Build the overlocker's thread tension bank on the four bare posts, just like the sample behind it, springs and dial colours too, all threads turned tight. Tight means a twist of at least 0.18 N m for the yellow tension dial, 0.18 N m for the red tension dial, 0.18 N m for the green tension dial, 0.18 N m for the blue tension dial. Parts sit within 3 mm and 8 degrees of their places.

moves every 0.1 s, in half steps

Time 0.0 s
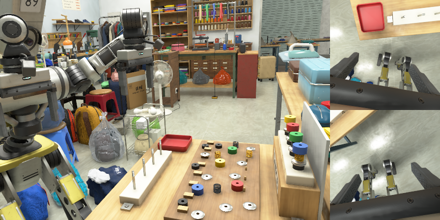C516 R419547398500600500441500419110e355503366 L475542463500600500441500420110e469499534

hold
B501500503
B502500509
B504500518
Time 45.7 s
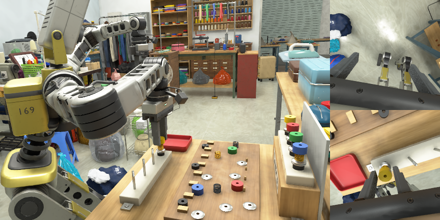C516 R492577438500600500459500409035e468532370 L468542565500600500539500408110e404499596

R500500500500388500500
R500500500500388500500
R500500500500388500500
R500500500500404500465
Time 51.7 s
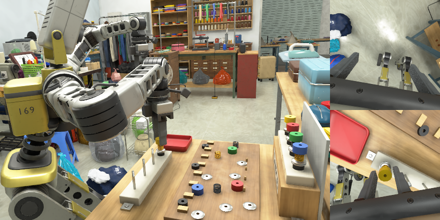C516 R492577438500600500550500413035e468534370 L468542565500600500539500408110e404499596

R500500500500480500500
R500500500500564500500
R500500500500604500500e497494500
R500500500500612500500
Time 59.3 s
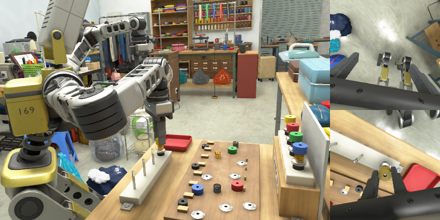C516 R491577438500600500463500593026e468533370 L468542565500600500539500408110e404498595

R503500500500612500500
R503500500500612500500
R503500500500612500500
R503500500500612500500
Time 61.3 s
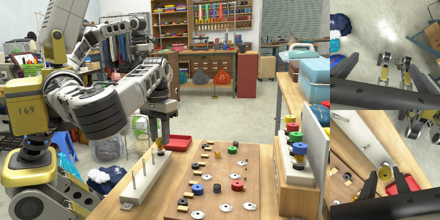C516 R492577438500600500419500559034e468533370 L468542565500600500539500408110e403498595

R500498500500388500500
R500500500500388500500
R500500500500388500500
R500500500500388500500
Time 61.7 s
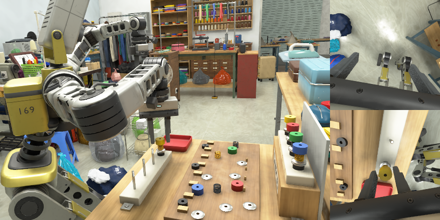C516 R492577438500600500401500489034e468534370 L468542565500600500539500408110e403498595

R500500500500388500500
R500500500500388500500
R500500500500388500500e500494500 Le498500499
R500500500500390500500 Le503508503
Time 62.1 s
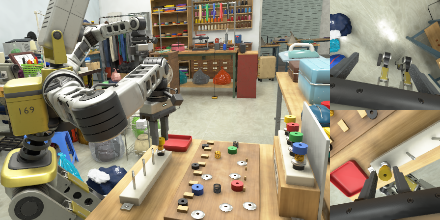C516 R492577438500600500450500413034e468533370 L468542565500600500539500408110e403498595

R500500500500390500500
R500500500500388500500
R500500500500388500500
R500500500500388500500
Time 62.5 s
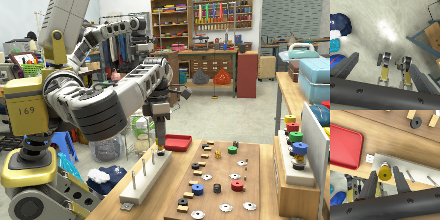C516 R492577438500600500531500405034e468533370 L468542565500600500540500408110e404499596

R500500500498404499465
R500500500498480499500
R500500500500564500500
R500500500500604500500
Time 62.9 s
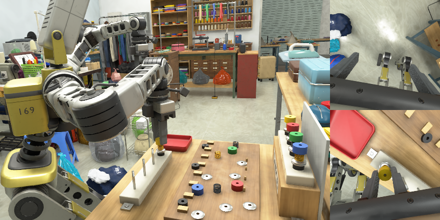C516 R492577438500600500546500411026e468534370 L468542565500600500539500408110e404499596

R500500500500612500500
R500500500500612500500e497494500
R500500500500612500500
R500500500500612500500
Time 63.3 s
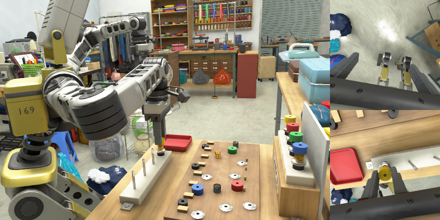C516 R492577438500600500475500403026e468533371 L468542565500600500539500408110e404499596

R500500500500612500500
R500500500500612500500
R500500500500612500500
R500500500500612500500
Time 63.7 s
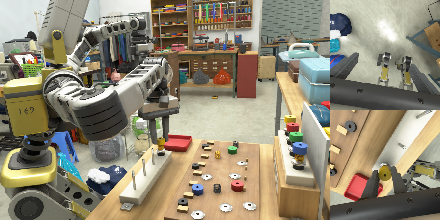C516 R492577438500600500407500463026e469533371 L468542565500600500539500408110e404499596

R502500501500612500500
R502500501500612500500
R502500501500612500500e497494500
R502500501501612498500
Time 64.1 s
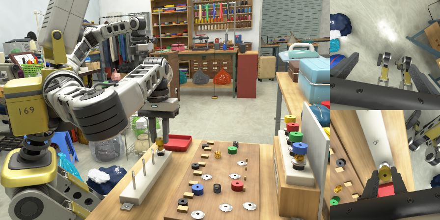C516 R491577438500600500406500534026e468533371 L468542565500600500539500408110e404499596

R502500501501612498500
R502500501500612500500
R502500501500612500500
R502500501500612500500
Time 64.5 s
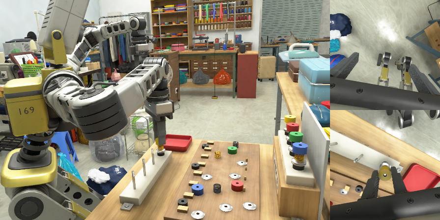C516 R491577438500600500473500596026e468533371 L468542565500600500539500408110e404499596

R503500500500612500500
R503500500500612500500
R503500500500614500500
R503500500498614499500e497492500
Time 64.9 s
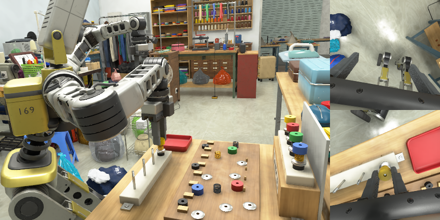C516 R491577438500600500553500585026e468534371 L468542565500600500539500408110e404499596

R503500500498612499500
R503500500500612500500
R501500498500604500500
R502498501500566500500
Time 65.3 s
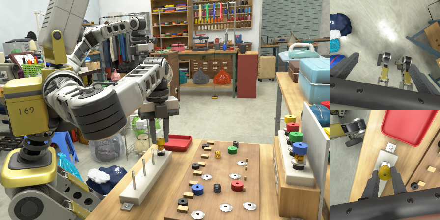C516 R492577438500600500598500520025e468533370 L468542565500600500539500408110e404499596

R502498501500526500500
hold
hold
R502500501500462500510
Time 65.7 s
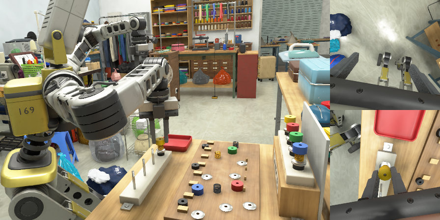C516 R492577438500600500599500510025e468533370 L468542565500600500539500408110e404499596

R502500501500420500500
R500500500500402500500
R498498499500402500500
R498500499500402500500
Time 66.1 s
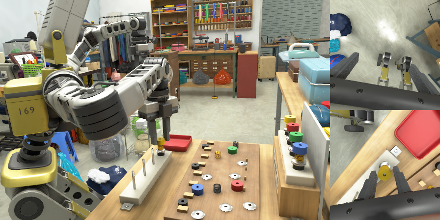C516 R492577438500600500572500569035e469533371 L468542565500600500539500408110e404499596

R500500500500400500500
R500500500500400500500
R500500500500414500464
R500500500500488500500e496494499
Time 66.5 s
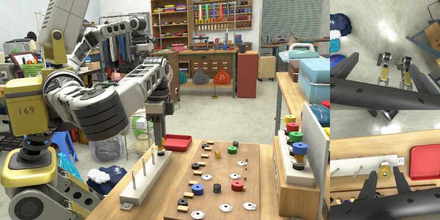C516 R492577438500600500510500600028e469534371 L468542565500600500539500408110e404499596

R500500500500568500500
R500500500501606498500
R500500500500612500500
R500500500500612500500
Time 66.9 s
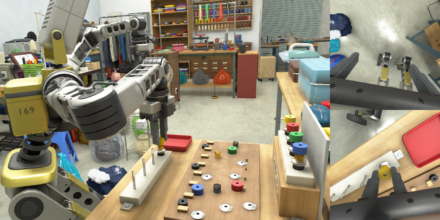C516 R492577438500600500567500575027e468533370 L468542565500600500539500408110e404499596

R500500500500606500500
R500500500500568500500
R500500500500526500500
hold
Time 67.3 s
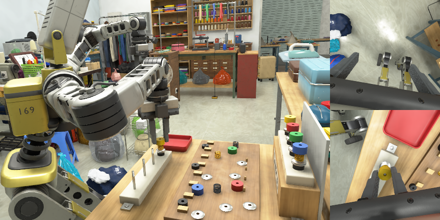C516 R492577438500600500594500533026e468533370 L468542565500600500539500408110e404499596

hold
R502500501500540500500
R502500501500572500500
R502500501500554500500
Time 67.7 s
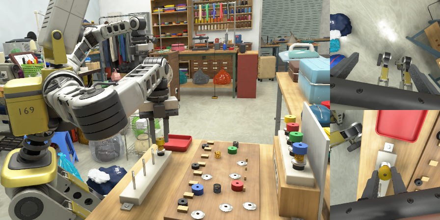C516 R492577438500600500600500508026e469533371 L468542565500600500539500408110e404499596

hold
hold
hold
R501500498500502500510
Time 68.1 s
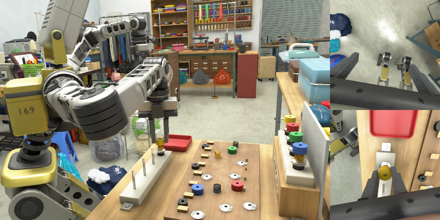C516 R492577438500600500600500499026e469533371 L468542565500600500539500408110e404499596

hold
R500500500
hold
R502492501500490500500
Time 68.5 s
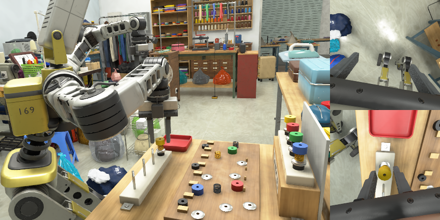C516 R492577438500600500600500498036e469533371 L468542565500600500539500408110e404499596

R503476503500470500500
R513468506500444500495e509480508
R532472514500420500500
R544480519500408500500
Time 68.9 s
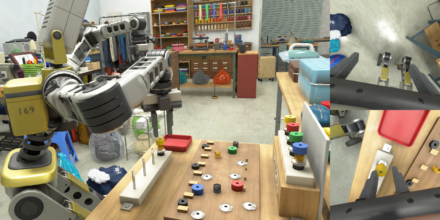C516 R495571439500600500593500537031e471530373 L468542565500600500539500408110e404499596

R546490520500404500500
R543496518501404498500
R540500518501404498500
R538500517500402500500e522486524
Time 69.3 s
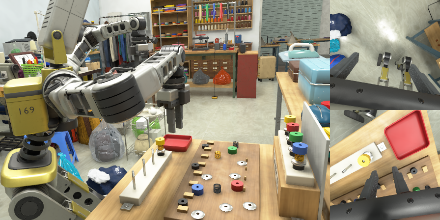C516 R504570443500600500554500584031e477527378 L468542565500600500539500408110e404499596

R538500517500402500500e520486522
R538500517501404498500e519490521
R537500515501404498500
R537502515500402500500
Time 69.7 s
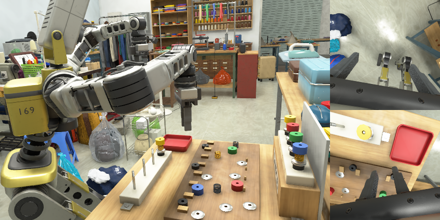C516 R513570447500600500476500597031e482525383 L468542565500600500539500408110e404499596

R538504517500402500500
R538508517501404498500
R538512517501404498500e518496523
R538522517498404499500
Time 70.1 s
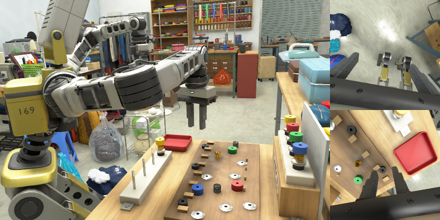C516 R521571451500600500417499556031e486525388 L468542565500600500539500408110e404499596

R535536514498404499500
R525542511500416500500
R513538506501438498500
R506530502501462498500
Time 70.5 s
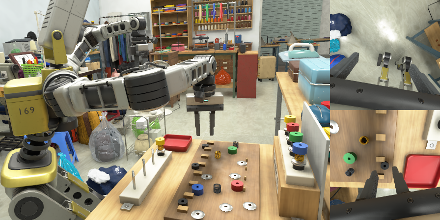C516 R527579453500600500400500499031e489527392 L468542565500600500539500408110e404499596

R502518501500482500500
R500510500
hold
hold
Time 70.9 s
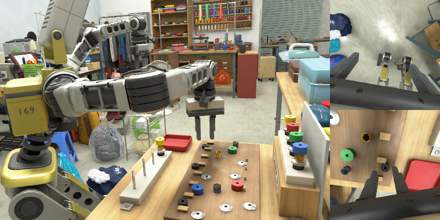C516 R527582453500600500400500491031e490528392 L468542565500600500539500408110e404499596

hold
R498514499
R498528499
R498532499
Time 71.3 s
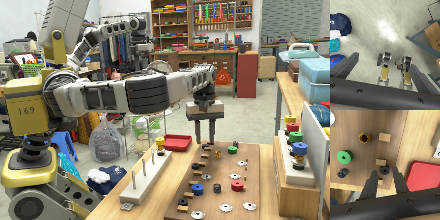C516 R527586453500600500400500491031e490529392 L468542565500600500539500408110e404499596

R500526500
R500518500
R500510500500500500469
hold
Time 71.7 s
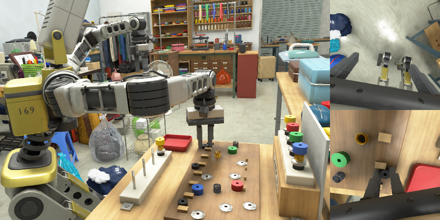C516 R527589453500600500400500491020e490531391 L468542565500600500539500408110e404499596

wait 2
R500498500
R500482500
R497458497500496500500e494480495
R486432488500480500500
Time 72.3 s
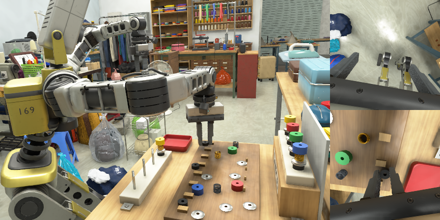C516 R527585453500600500400500490020e489529391 L468542565500600500539500408110e404499596

R471418478500462500500
R449432462500444500500
R429456445499432502500
R420480437499426502500
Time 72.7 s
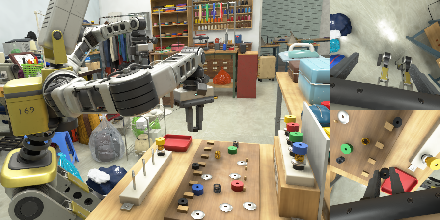C516 R518572447501600500409501459020e482527382 L468542565500600500539500408110e404499596

R415494436500422503500
R414500435499424502500
R415500436499430502500
R423504443499442502500
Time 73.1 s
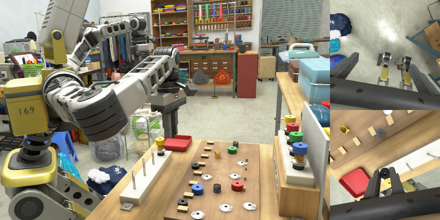C516 R500570433501600500445500417020e466534369 L468542565500600500539500408110e404499596

R435508450499458502500
R454512464499476502500
R473512480500488503500
R488512490
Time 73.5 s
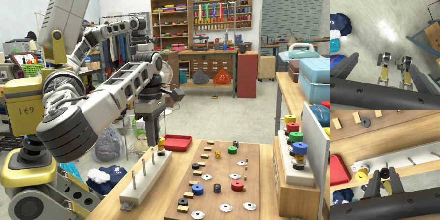C516 R487572423500600500470500405020e454540363 L468542565500600500539500408110e404499596

R495510496500500500500
hold
R500502500
hold
hold
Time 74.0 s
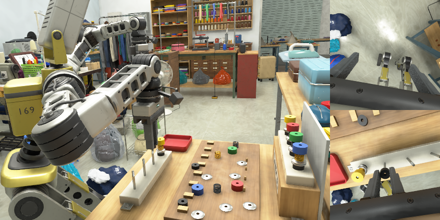C516 R487573423500600500470500405020e453540363 L468542565500600500539500408110e404499596

R502504501
R502508501
R500512500e496510499
R500514500
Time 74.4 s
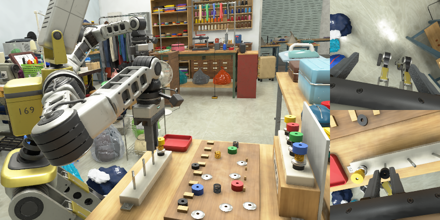C516 R487575423500600500470500405020e452541363 L468542565500600500539500408110e404499596

R500514500
R500514500
R500512500
R500510500
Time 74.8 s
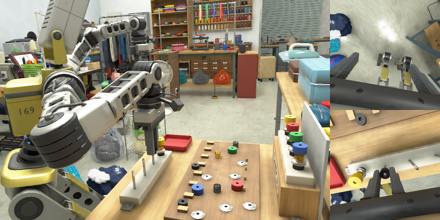C516 R487578423500600500470500405020e452542363 L468542565500600500539500408110e404499596

hold
hold
hold
R500510500
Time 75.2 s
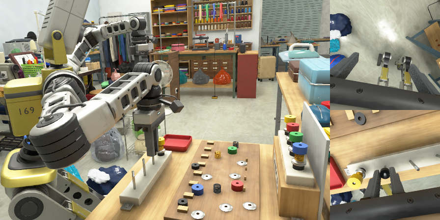C516 R487579423500600500470500405020e452542362 L468542565500600500539500408110e404499596

R500522500
R500530500
R500530500
R500524500
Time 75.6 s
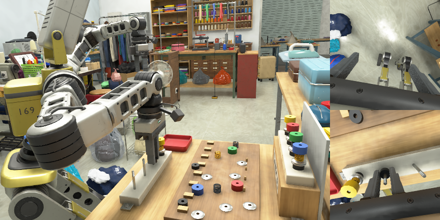C516 R487585423500600500470500405020e450542362 L468542565500600500539500408110e404499596

R500514500500500500510
R500506500
hold
hold
R500496500
